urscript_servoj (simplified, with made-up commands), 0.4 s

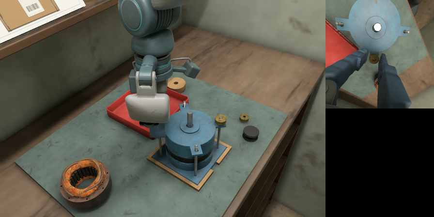R joints 23 37 96 8 52 -41, 559 -198 123, -2 13 -99, -21 97 13, 31. Torso joints 248. Camera 412 180 545, 25 -71 -66, -96 -28 -6
servoj([0.4075, 0.6439, 1.6673, 0.1408, 0.9048, -0.7108])
rq_move(168)
set_torso([0.248])

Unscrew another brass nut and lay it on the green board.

servoj([0.4124, 0.6090, 1.7346, 0.1908, 0.7572, 0.1576])
